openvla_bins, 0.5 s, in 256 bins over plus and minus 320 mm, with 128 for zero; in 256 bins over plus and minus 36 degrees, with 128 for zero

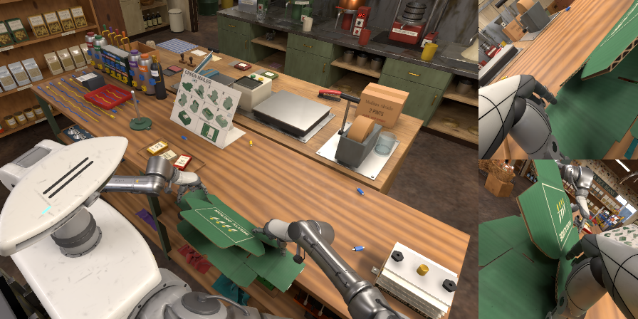R 105 302 1037, -17 64 75, -78 -55 30, 78, tips 9 -10 133, 10 121 130, 7 47 81, -11 43 72. L -193 157 1225, 1 74 67, -89 32 -34, 74, tips 8 12 132, 17 -108 135, 7 -47 80, -11 -43 71. Base. Camera 935, 0 -76 -65

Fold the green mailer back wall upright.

128 128 128 126 128 125 157 128 128 128 129 128 128 128 128 128 128 128 128 128 128 128 128 128 128 144 128 128 128 128 128 128 128 128 128 128 128 128 128 128 128
